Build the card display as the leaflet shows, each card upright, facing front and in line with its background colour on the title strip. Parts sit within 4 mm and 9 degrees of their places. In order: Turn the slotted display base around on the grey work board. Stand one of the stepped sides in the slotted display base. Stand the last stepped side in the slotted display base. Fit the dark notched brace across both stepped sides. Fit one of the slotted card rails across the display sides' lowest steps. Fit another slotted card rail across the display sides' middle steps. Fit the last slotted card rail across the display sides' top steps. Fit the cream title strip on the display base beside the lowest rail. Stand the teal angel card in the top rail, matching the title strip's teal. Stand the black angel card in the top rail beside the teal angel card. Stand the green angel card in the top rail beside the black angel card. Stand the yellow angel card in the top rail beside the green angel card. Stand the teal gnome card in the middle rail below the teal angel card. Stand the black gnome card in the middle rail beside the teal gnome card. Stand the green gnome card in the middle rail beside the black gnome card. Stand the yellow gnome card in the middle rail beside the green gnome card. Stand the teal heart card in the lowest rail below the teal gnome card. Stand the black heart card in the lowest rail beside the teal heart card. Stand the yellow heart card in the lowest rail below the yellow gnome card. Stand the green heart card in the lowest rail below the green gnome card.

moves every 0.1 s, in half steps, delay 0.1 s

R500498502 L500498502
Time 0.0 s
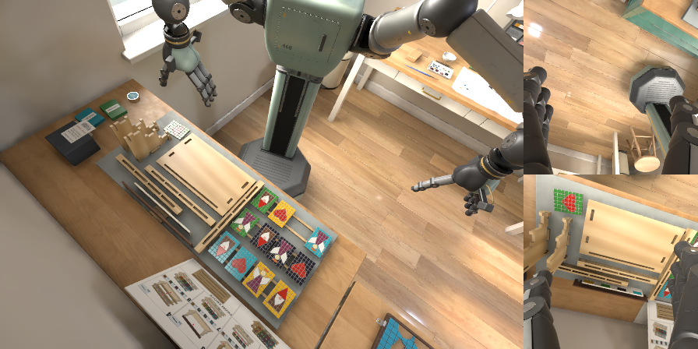C560 R461634397500600500596500471126t500425645i523574647m500574647r477574647e443558470 L646648328500600500405500530126t500576645i523426647m500426647r477426647e605563394

R500494502 L500494504
R500486504e501486494 L500484504e502488498
R500472504e500472496 L500470502e502474496
R502458504e503462494 L500458502e502464496
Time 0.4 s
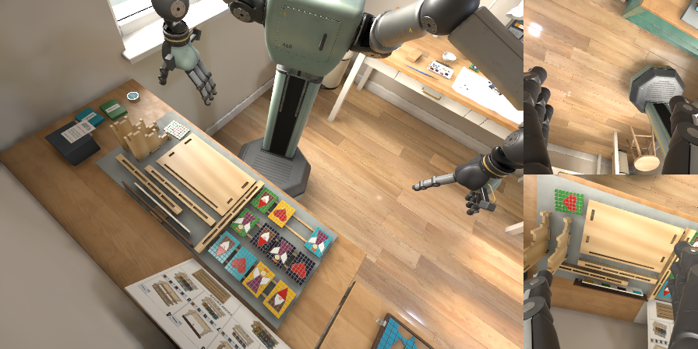C560 R461632396500600500596500471126t500425645i523574647m500574647r477574647e444557470 L646646328500600500405500530126t500576645i523426647m500426647r477426647e605561394

R502450504e505458494 L502450504e504460498
R500446502e507454495 L502446504e506456501
R500452502e505456494 L502452502e504460498
R500460502e503460494 L500458502e502462496
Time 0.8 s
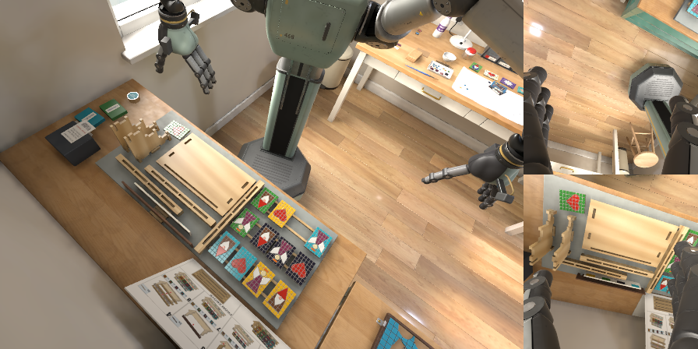C560 R461621397500600500596500471126t500425645i523574647m500574647r477574647e444548471 L646635328500600500405500530126t500576645i523426647m500426647r477426647e606552394

R500462502e501460494 L500460502e502462496
R500458502e503458494 L500458502e502460498
R502458504e501460494 L500458504e502462496
R502456504e501460494 L500456504e502462496
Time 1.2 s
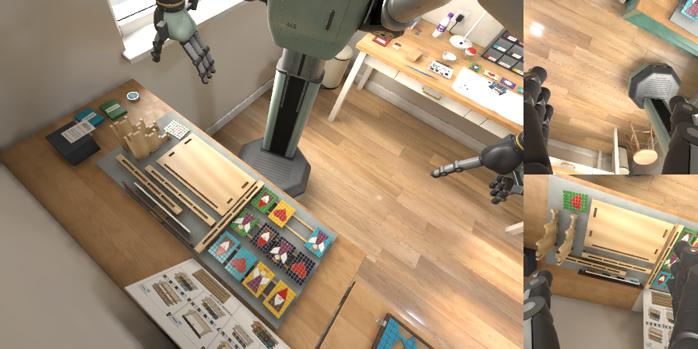C560 R461613396500600500596500471126t500425645i523574647m500574647r477574647e444538470 L646626328500600500405500530126t500576645i523426647m500426647r477426647e606543394

R500456504e503460494 L500456504e502462496
R500460502e503460494 L500460502e502464496
R500464502e501462494 L500464502e502464496
R500470502e497466492 L500470502e499466494
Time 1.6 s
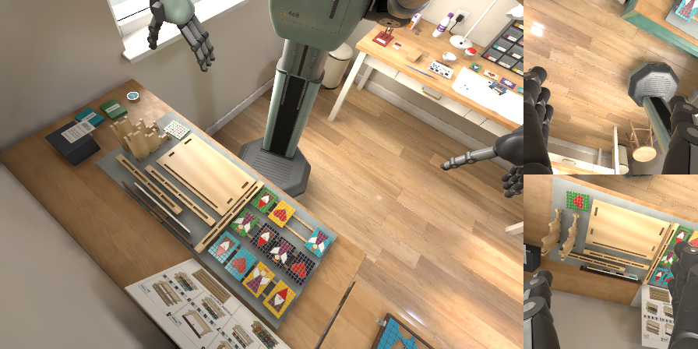C560 R461604397500600500596500471126t500425645i523574647m500574647r477574647e444529470 L646617328500600500405500530126t500576645i523426647m500426647r477426647e606534394

R502482502e497478494 L500482504e499480494
hold
R500500504
hold
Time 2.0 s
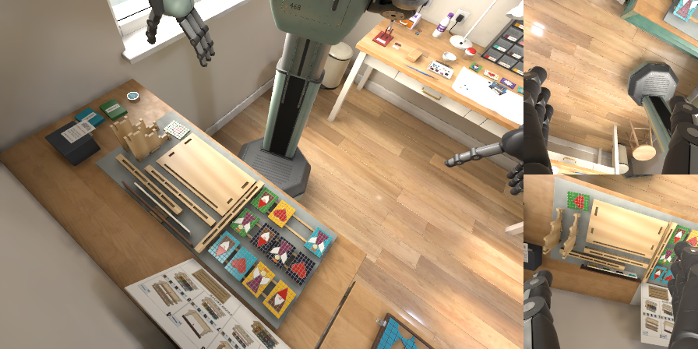C560 R461601396500600500596500471126t500425645i523574647m500574647r477574647e443524470 L646615328500600500405500530126t500576645i523426647m500426647r477426647e605529394

hold
B501500499
B506502493
R500498502 B515506482
B526511470
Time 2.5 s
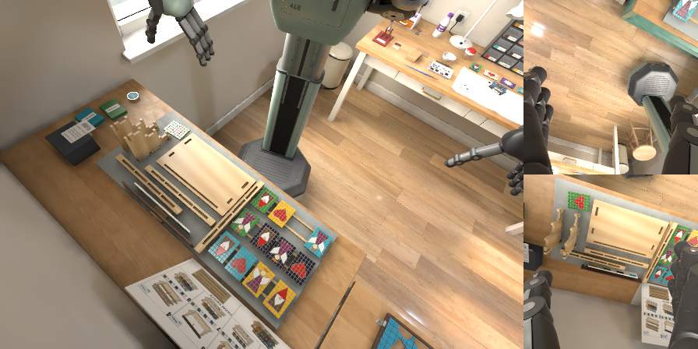C560 R461601397500600500595500470126t500425645i523574647m500574647r477574647e443524470 L644614327500600500405500531126t500576645i523426647m500426647r477426647e604529392

B535514459
B542516451
L501502494 B546517447
B546518446
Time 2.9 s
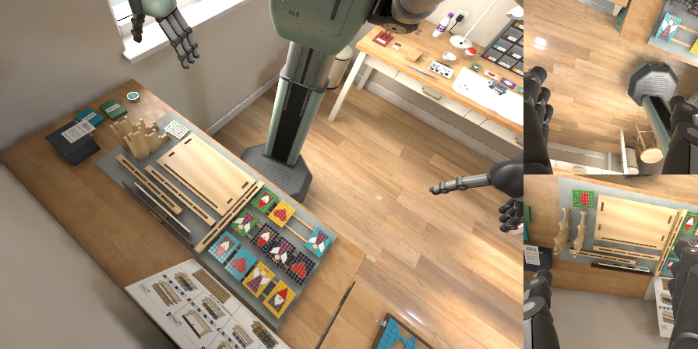C560 R451601393500600500591500459126t500425645i523574647m500574647r477574647e442524468 L625615303500600500409500542126t500576645i523426647m500426647r477426647e593529372

B545517447
B540515453
B532512462
B523509472
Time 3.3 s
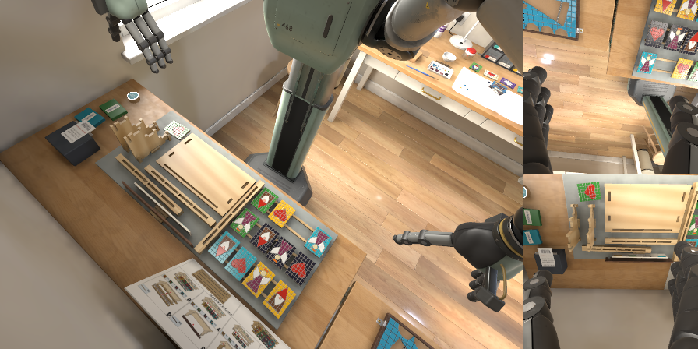C560 R437601391500600500584500445126t500425645i523574647m500574647r477574647e440524467 L595615273500600500417500556126t500576645i523426647m500426647r477426647e574529349

B512505485
hold
hold
hold
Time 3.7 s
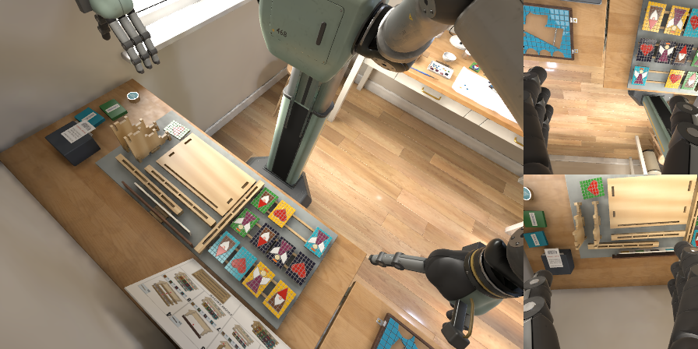C560 R432601391500600500580500441126t500425645i523574647m500574647r477574647e439524468 L583615265501600500420500560126t500576645i523426647m500426647r477426647e567528341

hold
hold
hold
hold
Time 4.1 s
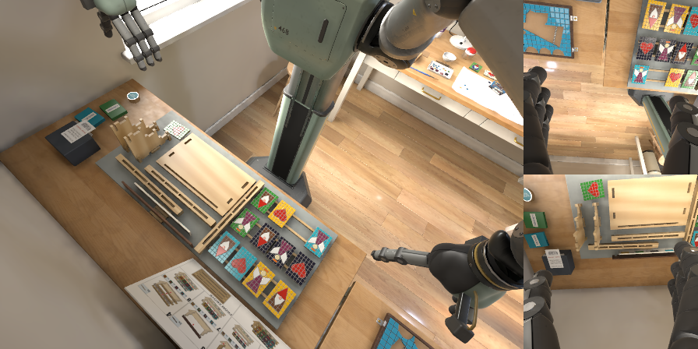C560 R432601392500600500581500441126t500425645i523574647m500574647r477574647e439524467 L583614266500600500420500560126t500576645i523426647m500426647r477426647e567529341

hold
hold
hold
hold
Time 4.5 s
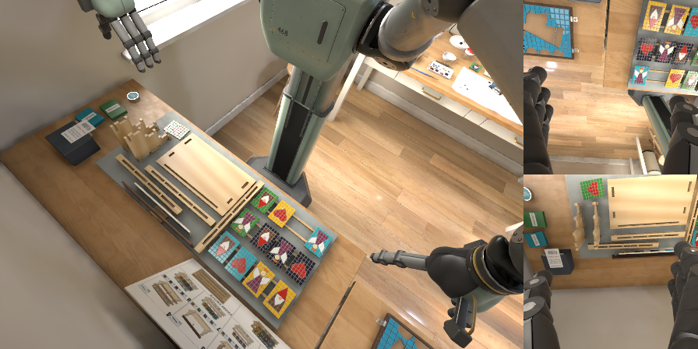C560 R432601391500600500580500441126t500425645i523574647m500574647r477574647e439524467 L583614266500600500420500560126t500576645i523426647m500426647r477426647e567529341

L500500500
L502502498500500498500
L504502498501502494500
L506502499501502492500
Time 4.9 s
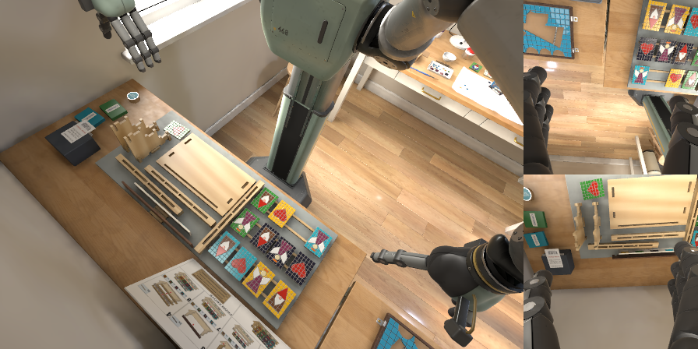C560 R432601391500600500580500441126t500425645i523574647m500574647r477574647e439524467 L583615266501600500420501560126t500576645i523426647m500426647r477426647e567529341

L506502499501504492500e494508495
L508502499501504490500
L508504497501504488500e490510497
L509506495502504484500e488512497
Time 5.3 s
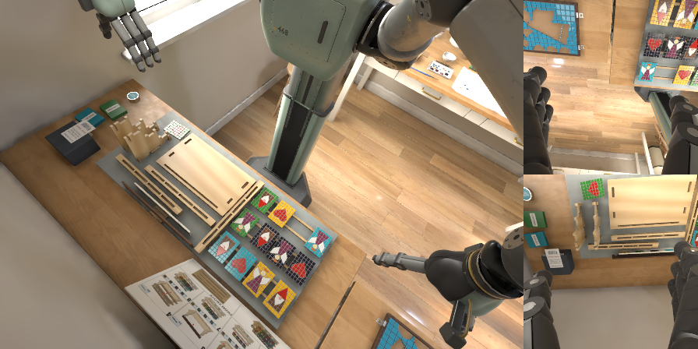C560 R432601391500600500580500441126t500425645i523574647m500574647r477574647e439524467 L585615265507600501422505562126t500576645i523426647m500426647r477426647e565530340

L509506493502504482500e484514496
L509504493502506482500e483516494
L511504493502506482500e483518494
L509504493502506480500e481522494
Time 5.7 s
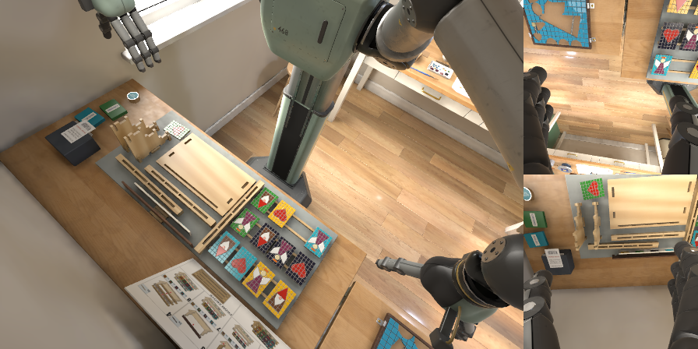C560 R432601391500600500580500441126t500425645i523574647m500574647r477574647e439524467 L587617263520598502425514565126t500576645i523426647m500426647r477426647e562533340

L509502493505506476500e479524494
L507502493505506476500e479524494
L505504494505506476500e476526495
L502500496507506475500
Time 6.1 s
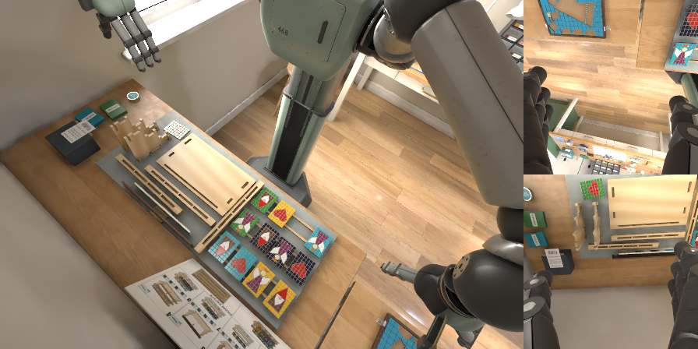C560 R432601391500600500580500441126t500425645i523574647m500574647r477574647e439524467 L589618261536593504431524569126t500576645i523426647m500426647r477426647e558537339

L498500498507506473500e472530495
L496500498507506473500
L490500503509504475500
L487500505509502475500e472536497
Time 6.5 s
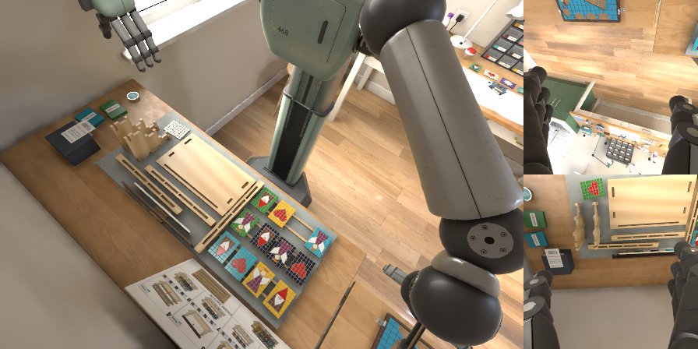C560 R432601391500600500580500441126t500425645i523574647m500574647r477574647e439524467 L589618259554584507440532573126t500576645i523426647m500426647r477426647e551543339

L483502508511502475500e472534501
L474502513511502475500e470540501
L468504518513500475500e466548496
L463508522513498477500e470548499
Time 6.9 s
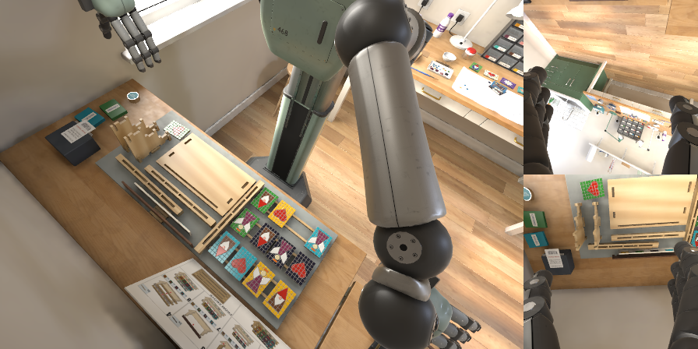C560 R432601391500600500580500441126t500425645i523574647m500574647r477574647e439524467 L585618261568572512448537577126t500576645i523426647m500426647r477426647e545550339

L459514527512496479500e470552501
L452518535512496479500e467556504
L445524542512494481500e470560501
L440532547512490483500e473566503
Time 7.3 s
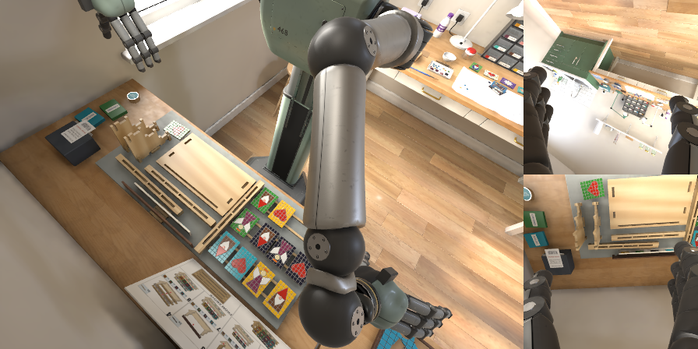C560 R432601391500600500580500441126t500425645i523574647m500574647r477574647e439524467 L575621266579558520452538579126t500576645i523426647m500426647r477426647e538559341

L437544555510486485500e473572505
L435558561506482485500e473584505
L443568560498480482500e482588502
L458574552488480479500e488592501
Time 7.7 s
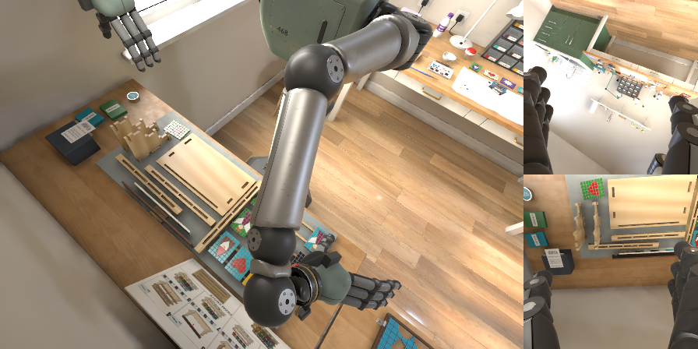C560 R432601392500600500580500441126t500425645i523574647m500574647r477574647e439524467 L561631278582547532449539577126t500576645i523426647m500426647r477426647e531573343

L477574540481480476500e500594498
L499576530473482471500
L520574518466486466500
L541572507462490459500
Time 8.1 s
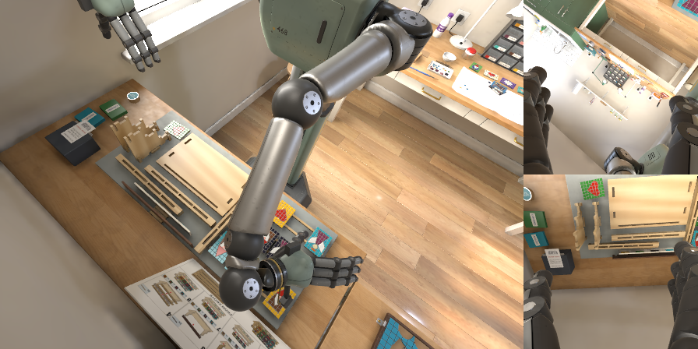C560 R432601392500600500580500441126t500425645i523574647m500574647r477574647e439524467 L554647287585536538447558562126t500576645i523426647m500426647r477426647e530592344

L565564497461494455500e531590492
L588558490462500449500e539586494
L611540483468506446500e545584495
L633520479476512445500
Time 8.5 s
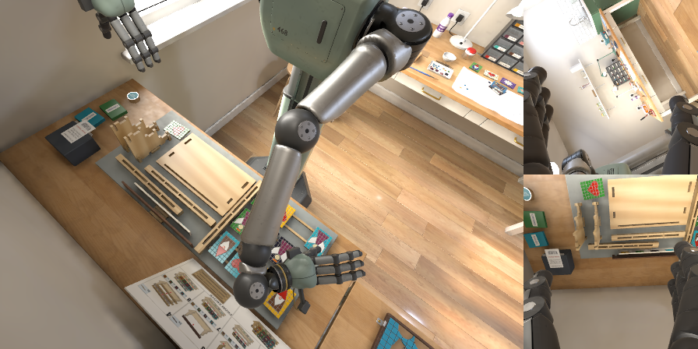C560 R432601392500600500580500441126t500425645i523574647m500574647r477574647e439524467 L567661286593516534471588538126t500576645i523426647m500426647r477426647e535611344

L646494473484514444500
L648470471494514443500
L640448472500514446500
L628430472504512448500
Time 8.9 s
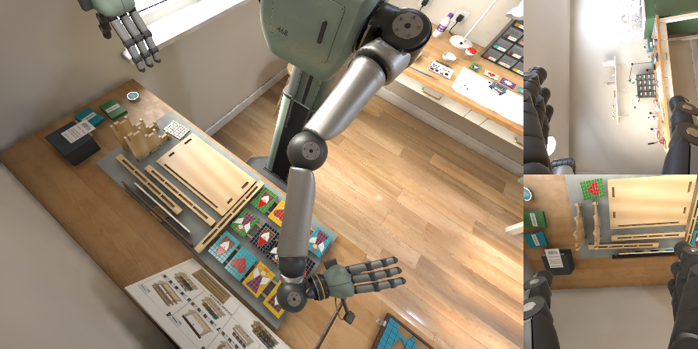C560 R432601392500600500580500441126t500425645i523574647m500574647r477574647e439524467 L597661280594479526514595526126t500576645i523426647m500426647r477426647e545629344

L612414473506512448500e554552504
L591406476506512448500e553550508
L573398478508512449500e559552513
L551396480508512451500
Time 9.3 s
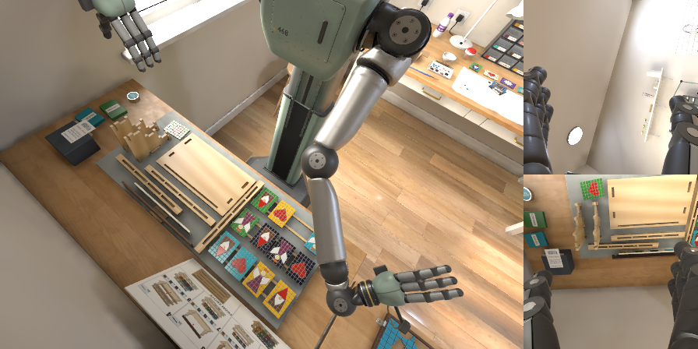C560 R432601391500600500580500441126t500425645i523574647m500574647r477574647e439524467 L621643273581443517552581526126t500576645i523426647m500426647r477426647e557641345

L528394481507514453500
L504398484507516455500
L482402486505516454500
L461410489507516457500
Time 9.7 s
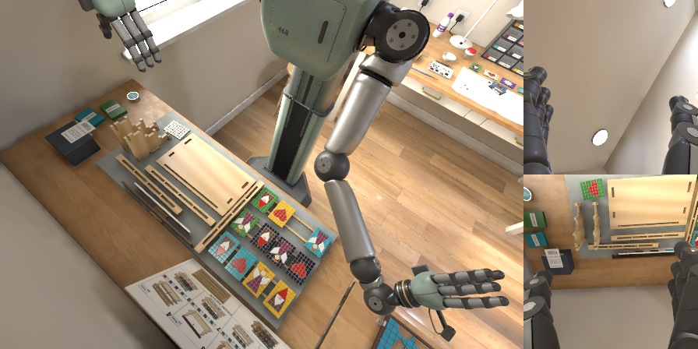C560 R432601391500600500580500441126t500425645i523574647m500574647r477574647e439524467 L627620268556418507580556523126t500576645i523426647m500426647r477426647e570652350

L442420495507520459500
L423434501507522459500e569534532
L407450507508522463500e573530533
L394466514510526465500e572528537
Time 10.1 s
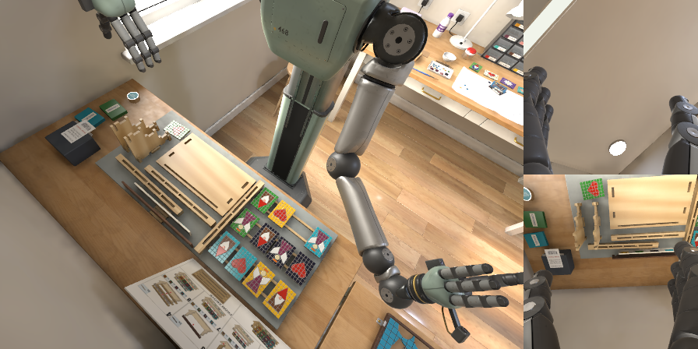C560 R432601391500600500580500441126t500425645i523574647m500574647r477574647e439524467 L615602266528404497595528512126t500576645i523426647m500426647r477426647e583660357

L387480519512532469500e568524538
L383488523515544476500e572520540
L390490515526562487500e572514538
L407484501536574498500e565506530
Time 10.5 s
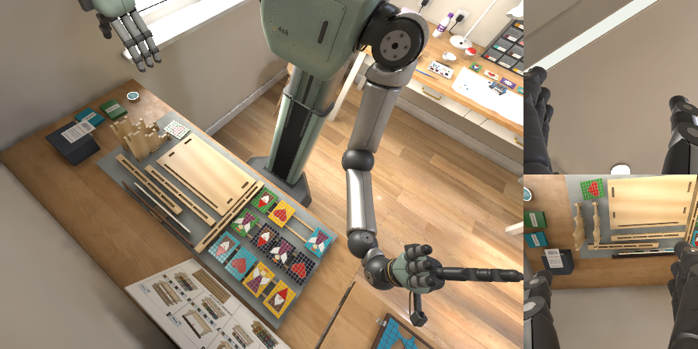C560 R432601391500600500580500441126t500425645i523574647m500574647r477574647e439524467 L590597270504401484599506488126t500576645i523426647m500426647r477426647e599666366

L429474486541576507500e550500520
L440468475545576513500e537496510
L447470474547570515500e530496503
L444472477549566516500e526494501
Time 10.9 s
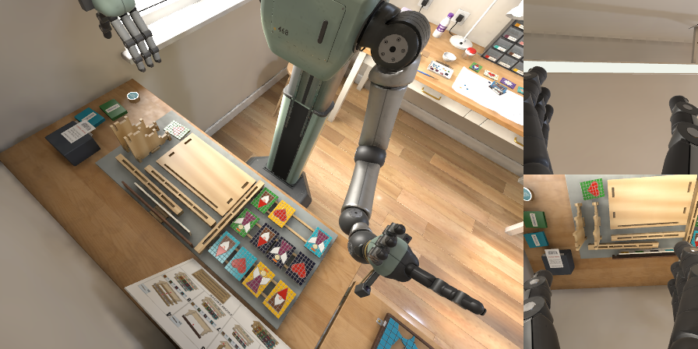C560 R432601392500600500580500441126t500425645i523574647m500574647r477574647e439524467 L572593266491410457577521440126t500576645i523426647m500426647r477426647e610666371

L442478483549560512500e524494499
L439488489549552508500e523492495
L436504493551540498500e521492492
L432522492548526483500e519490488
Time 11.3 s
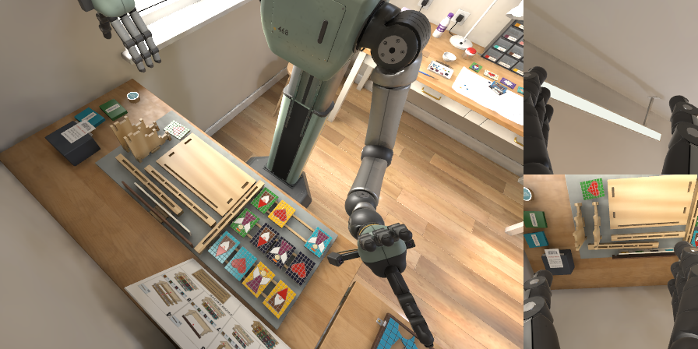C560 R432601391500600500580500441126t500425645i523574647m500574647r477574647e439524467 L558590261474429435541553426126t500576645i523426647m500426647r477426647e616665372

L435542490544514467500e520488484
L439562489538502450500e520486480
L449582486528494431500e519484476
L464600484520490412500e519482472
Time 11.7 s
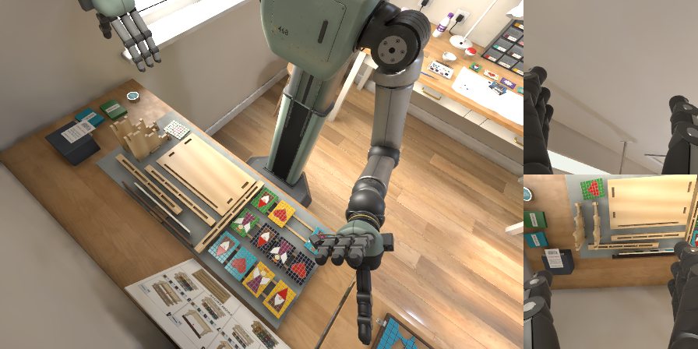C560 R432601391500600500580500441126t500425645i523574647m500574647r477574647e439524467 L543600259453462420547566441126t500576645i523426647m500426647r477426647e620663369

L480612486512490395500e520480468
L491614491503494386500e518478466
L500606498497502387500e516476466
L503596508493510388500e514476467
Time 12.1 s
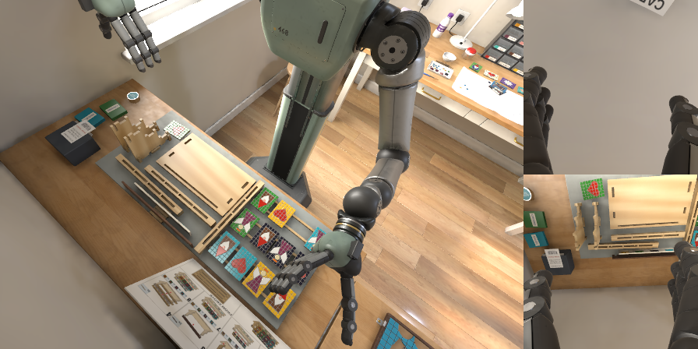C560 R432601391500600500580500441126t500425645i523574647m500574647r477574647e439524467 L537625256449508415585518450126t500576645i523426647m500426647r477426647e624659363

L497588524490520392500e514474467
L485578543488530396500e514472467
L462576566483544399500e516470466
L441572590480554413500e516472470
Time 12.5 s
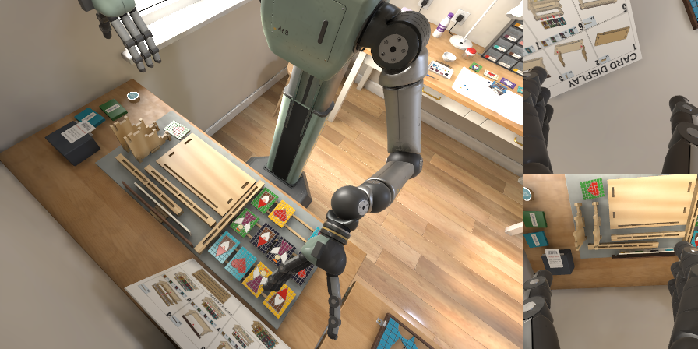C560 R432601391500600500580500441126t500425645i523574647m500574647r477574647e439524467 L536646260458541419562448442126t500576645i523426647m500426647r477426647e629653357

L432566605483556434500e513474473
L431560611488554450500e509474473
L437554610490552465500e507472473
L444546602497546477500e504470468
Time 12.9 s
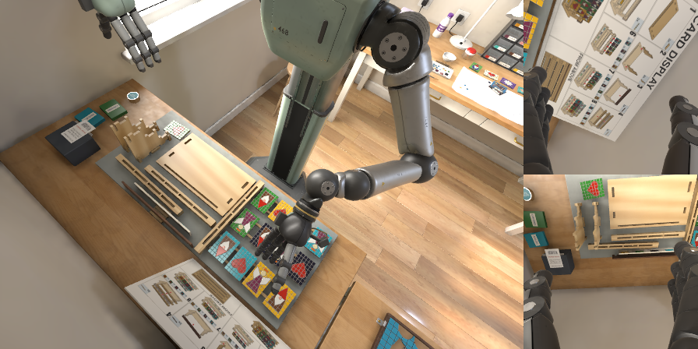C560 R432601391500600500580500441126t500425645i523574647m500574647r477574647e439524467 L521661282453554430499421439126t500576645i523426647m500426647r477426647e633646351

L450532589501540488500e497462459
L458518568508530497500e493456453
L468506549518520504500e490452450
L478498530521510506500e489452454
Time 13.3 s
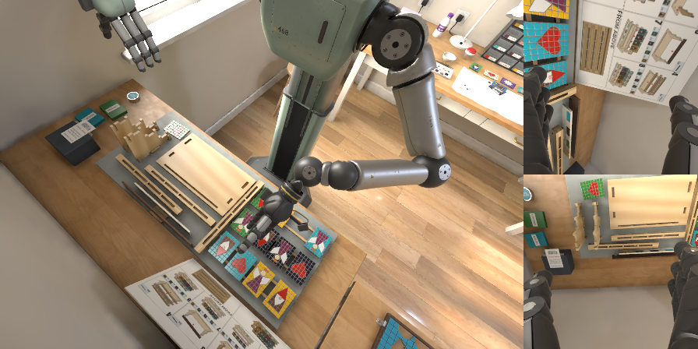C560 R432601391500600500580500441126t500425645i523574647m500574647r477574647e439524467 L510669301441560445472422444126t500576645i523426647m500426647r477426647e633638342

L488496519523504509500e490454461
L495494511525500507500e492454463
L503494506526498505500e492454469
L510494503524494503500e495456473
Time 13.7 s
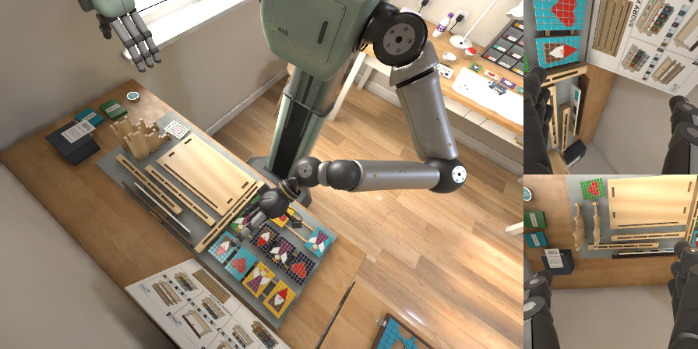C560 R432601391500600500580500441126t500425645i523574647m500574647r477574647e439524467 L507669306436565458473431433126t500576645i523426647m500426647r477426647e632628334

L516496500524492499500e495456473
L523496497525490497500e495458477
L527498495525486497500e498460482
L531498493525484495500e500458482
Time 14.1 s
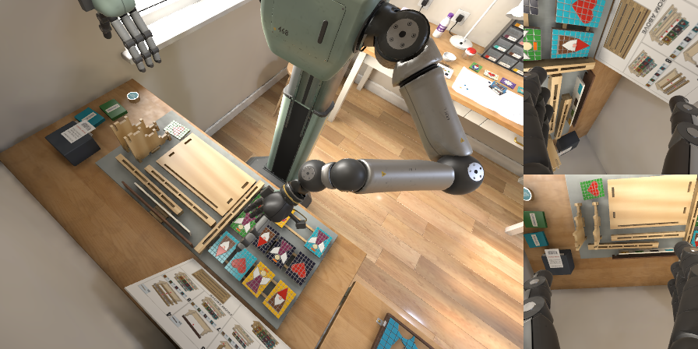C560 R432601391500600500580500441126t500425645i523574647m500574647r477574647e439524467 L510669306438571467478444420126t500576645i523426647m500426647r477426647e632618328

L533498494523484495500e500462486
L537496492521482494500e499466490
L539496492521480492500e501468490
L539496490519480492500e501466490
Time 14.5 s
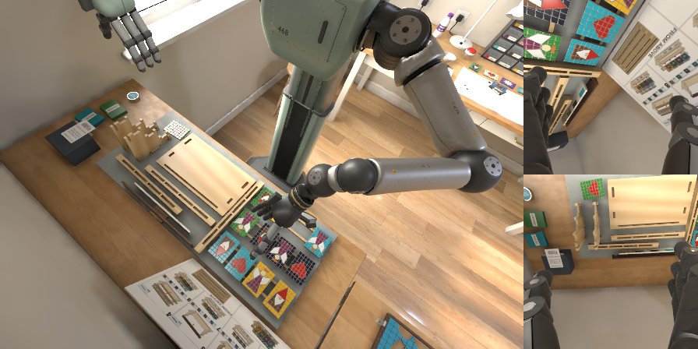C560 R432601391500600500580500441126t500425645i523574647m500574647r477574647e439524467 L518669304445579473487460409126t500576645i523426647m500426647r477426647e633610326

L541496491519478494500e505470494
L541494491519478494500e504472496
L541492491517478492500e503472494
L541492493515478492500e502478496
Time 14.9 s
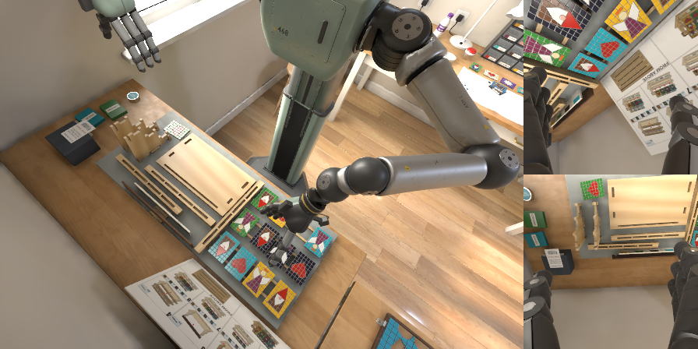C560 R432601391500600500580500441126t500425645i523574647m500574647r477574647e439524467 L527669302453585477501474403126t500576645i523426647m500426647r477426647e635602325

L541494495515478494500e506478499
L539492494515478494500e504478498
L537490494513478493500e502482498
L537492496513478493500e506484501
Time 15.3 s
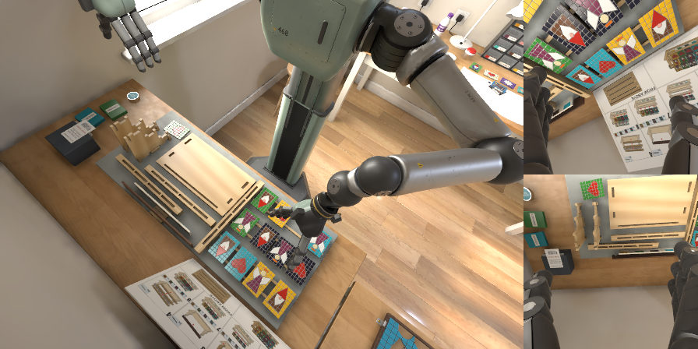C560 R432601391500600500580500441126t500425645i523574647m500574647r477574647e439525467 L536668300461590480517485402126t500576645i523426647m500426647r477426647e637597325

L534494498511480495500e502482500
L532492498509480495500
L530492499509482495500
L526490499509484495500
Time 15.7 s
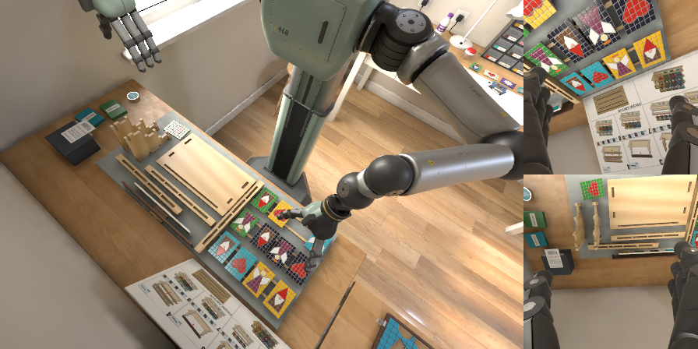C560 R432601391500600500580500441126t500425645i523574647m500574647r477574647e439525467 L543666299468593482532492405126t500576645i523426647m500426647r477426647e638593325

L524492499508484497500e502488500
L522494501506486497500e504484500
L520494502506488497500
L518494502506490497500
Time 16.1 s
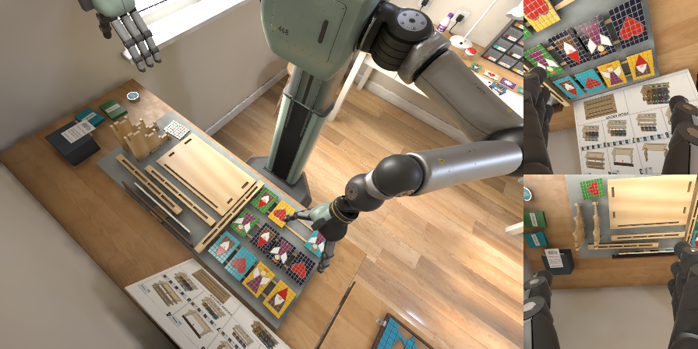C560 R432601391500600500580500441126t500425645i523574647m500574647r477574647e439524467 L549665298473595484542497410126t500576645i523426647m500426647r477426647e640591326

L514494502504490498500
L512496503502492498500
L510496503502494498500
L506496503502496498500
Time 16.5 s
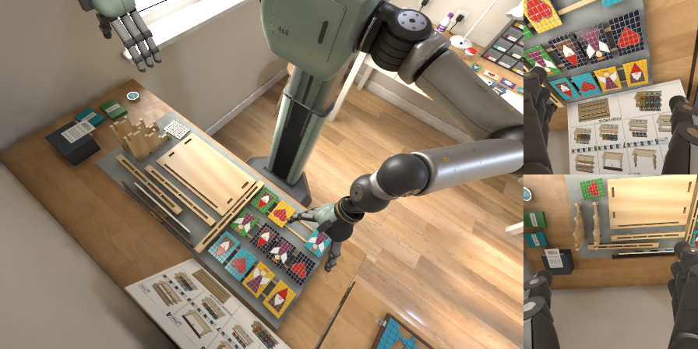C560 R432601391500600500580500441126t500425645i523574647m500574647r477574647e439524467 L552664298475596486549500413126t500576645i523426647m500426647r477426647e641590326

hold
L502498502
hold
hold
hold
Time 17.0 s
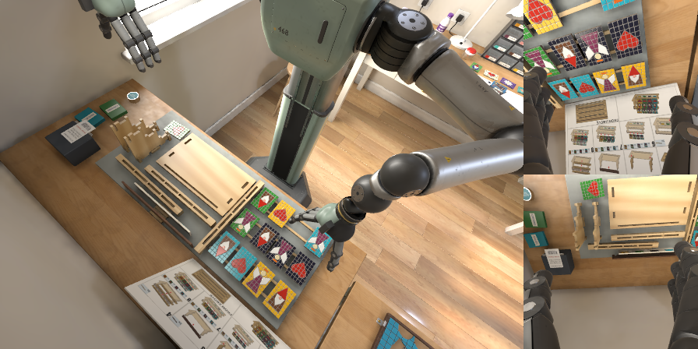C560 R432601391500600500580500441126t500425645i523574647m500574647r477574647e439524467 L553664298476596486551500414126t500576645i523426647m500426647r477426647e641590326

L500498502
hold
L500496504
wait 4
R497498506
R495496509
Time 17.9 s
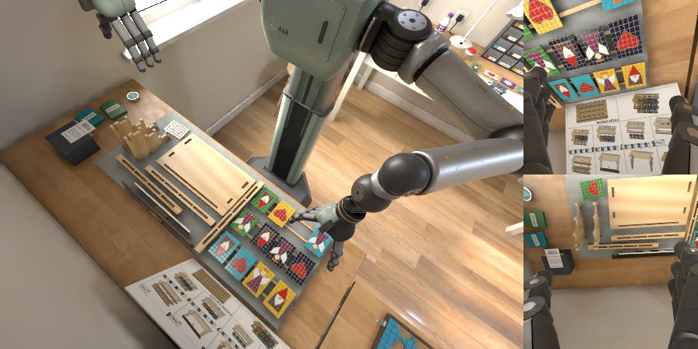C560 R432601391500600500580500441126t500425645i523574647m500574647r477574647e439524467 L553664298476596486551500414126t500576645i523426647m500426647r477426647e641590326

R490494513498500502500
R488492519496500502500
R485488524496500502500
R481486528496500502500e505496527
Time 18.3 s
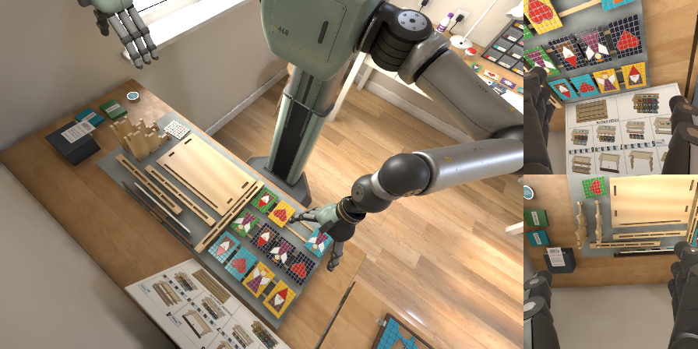C560 R430600393499600498580499441126t500425645i523574647m500574647r477574647e439525470 L553664298476596486551500414126t500576645i523426647m500426647r477426647e641590326

R478486532496500504500e506494533
R478486536494500503500e504498539
R477486540494500503500e503504545
R475488543492500503500e502506549
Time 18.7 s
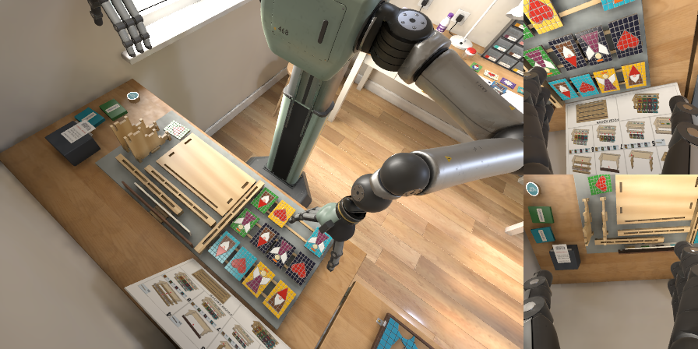C560 R425597399498600494581499441126t500425645i523574647m500574647r477574647e440524478 L553664298476596486551500414126t500576645i523426647m500426647r477426647e641590326

R475488545492498501500e502508553
R478490548492498501500e502512553
R480494550490498501500e503516559
R482496550490496501500e503520561
